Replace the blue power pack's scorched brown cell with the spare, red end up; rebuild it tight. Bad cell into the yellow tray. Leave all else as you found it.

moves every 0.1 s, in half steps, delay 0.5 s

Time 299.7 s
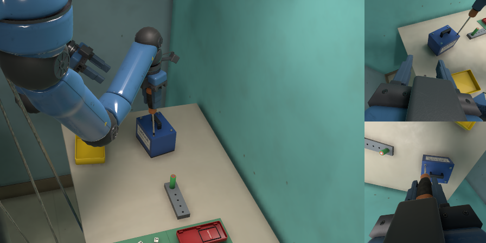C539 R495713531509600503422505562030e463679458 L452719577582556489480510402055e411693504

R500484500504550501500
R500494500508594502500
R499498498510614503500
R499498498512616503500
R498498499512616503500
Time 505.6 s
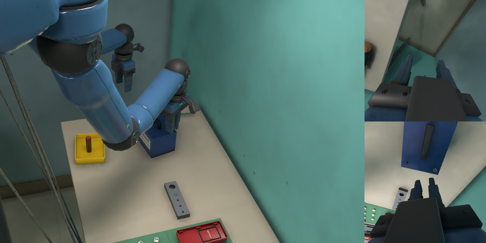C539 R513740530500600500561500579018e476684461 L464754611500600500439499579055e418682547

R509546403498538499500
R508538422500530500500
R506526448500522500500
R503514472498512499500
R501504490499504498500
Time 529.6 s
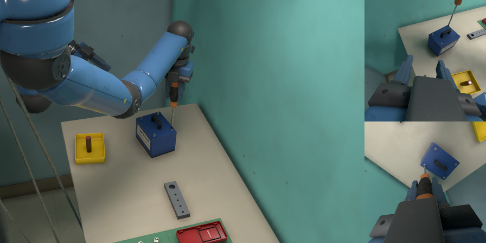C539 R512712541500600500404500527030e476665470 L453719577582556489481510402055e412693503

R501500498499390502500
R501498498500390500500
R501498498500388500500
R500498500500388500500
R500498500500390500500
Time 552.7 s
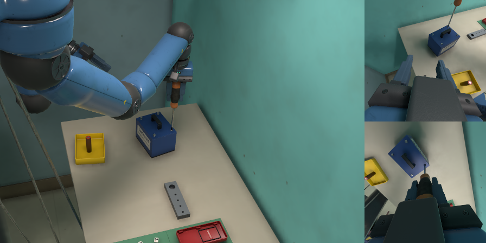C539 R513713540500600500600500507030e477666470 L453719576582556489481510402055e412693503

R498502499499614502500
R498502499498614501500
R498502499498614501500
R498502499500614500500
R498502499500616500500
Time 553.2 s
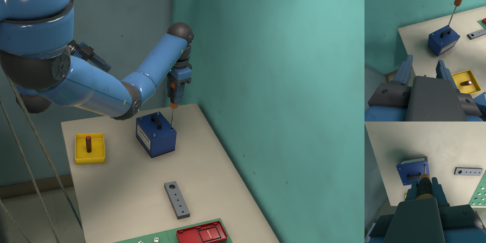C539 R513713540500600500543500410030e476666469 L453719577582556489481510402055e412693503

R498502499500614500500
R498502499500614500500
R500502500499616502500
R500502500499608502500
R500502500500568500500
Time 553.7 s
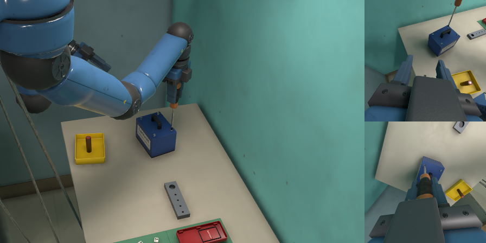C539 R512713540500600500441500419030e476666470 L453719577582556489480510402055e412693503

R500502500500526500500
hold
hold
R500502500499494502500
R500498500499486502500
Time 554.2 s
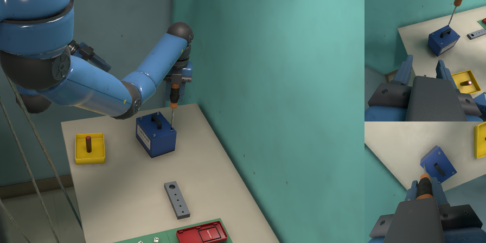C539 R512713540500600500400500506030e476666470 L453719576582556489481510402055e412693503

R500490500500488500500
R498480499500488500500
R489478495501454498500
R478484488501414498500
R462494480499396496500
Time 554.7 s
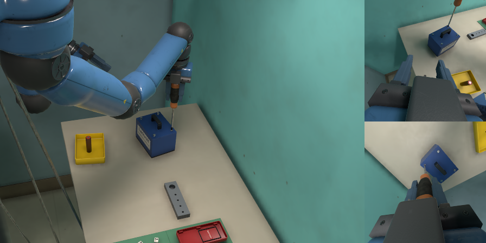C539 R512713540500600500400500508030e476665470 L453719576582556489480510402055e412693503

R451498473500394492500
R446500469498394491500
R448498472496394493500
R456498478494394492500
R471500484493394494500
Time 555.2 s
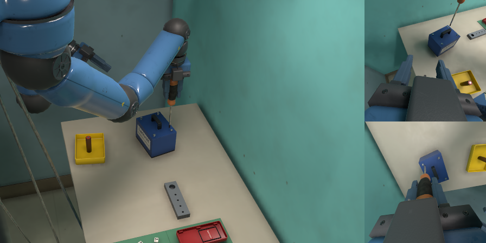C539 R509710539501600501407501462030e475667469 L453719577582556489480510402055e412693503

R486500492491394495500
R496500499490394497500
R500500500490394497500
R502500501490394497500
R500498500492392498500
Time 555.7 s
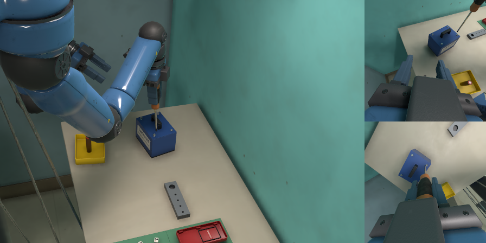C539 R496709532508600503483504402030e465677460 L452719576582556489480510402055e412693503

R500498500492392498500
R500498500491394495500
R500498500491394495500
R500498500490394497500
R500500500490394497500
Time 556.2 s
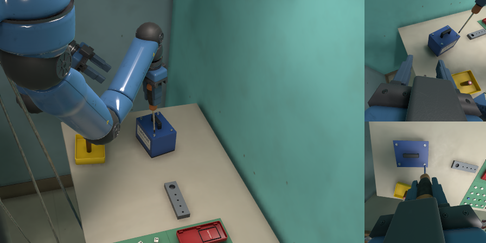C539 R495710531508600502567496426030e464678459 L453719577582556489480510402055e412693503

R500500500492394498500
R498500499492394498500
R501498498490394497500
R500498500491392495500
R500502500493392496500
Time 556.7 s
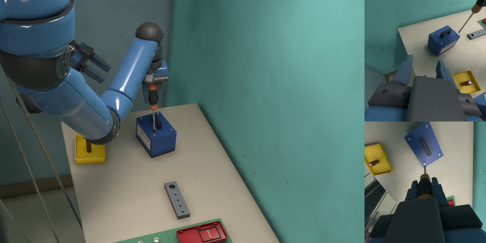C539 R495710531508600502596491527030e464678459 L453719577582556489480510402055e412693503

R498508499492400498500
R500514500494440498500
R500518500498486499500
R501512498504542501500
R501504498508588502500
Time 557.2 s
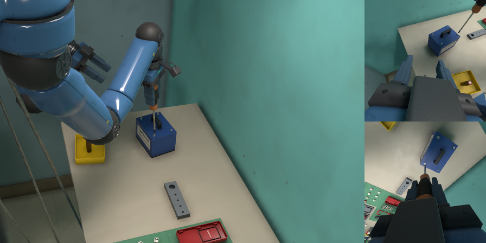C539 R495710531509600503527495596030e464678459 L453719577582556489480510402055e412693503

R501504498510608503500
R501504498510610503500
R501504498508610502500
R501504498507612504500
R501502498509612505500
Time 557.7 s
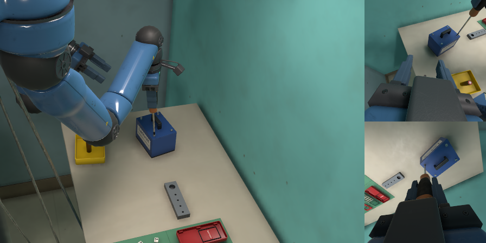C539 R495712531508600503513496599030e464679458 L452719576582556489480510402055e412693503

R501502498510610503500
R499502498508610502500
R499502498508610502500
R501502498507610504500
R501502498507610504500
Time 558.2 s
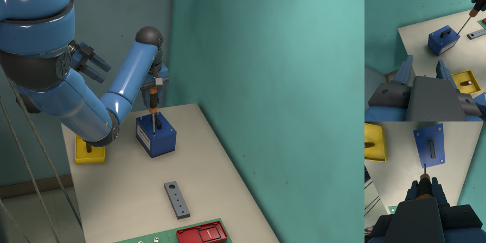C539 R495713531508600503592491539030e464679458 L453719577582556489481510402055e412693503

R499502498507610504500
R499502498508610502500
R499502498507610504500
R499502498509610505500
R498502499507608504500
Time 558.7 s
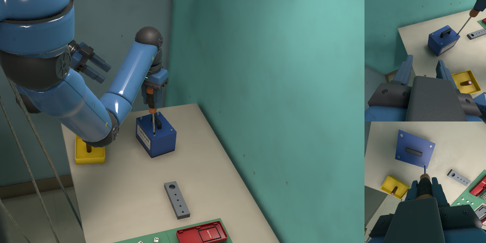C539 R495713531508600503580495440030e464679458 L452719577582556489481510402055e412693503

R498502499507608504500
R498502499507610504500
R498502499509610505500
R500502500509610505500
R500502500509610505500
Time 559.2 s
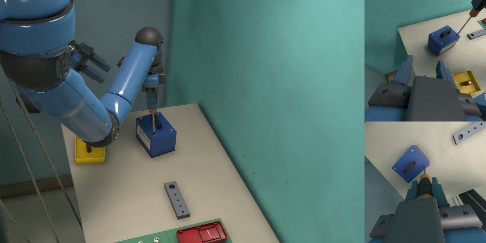C539 R495713531508600504489504401030e464679457 L453719577582556489480510402055e412693503

R500502500509610505500
R500502500507602504500
R500502500505564503500
hold
R498502499500502500500
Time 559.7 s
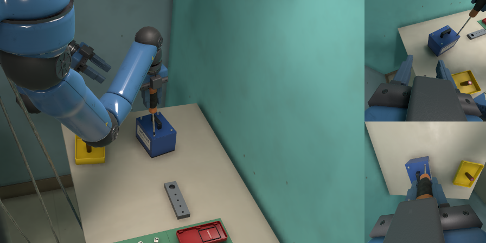C539 R495713531508600503409509460030e464679458 L453719576582556489480510402055e412693503

hold
hold
R500492500
R500482500499492502500
R500482500496454499500
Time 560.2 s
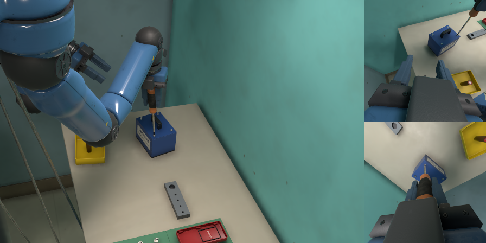C539 R495713531508600503402507518030e464679458 L453719576582556489480510402055e412693503

R498492499492412498500
R498498499490392497500
R500498500490390497500
R500498500492390498500
R501498498492390498500
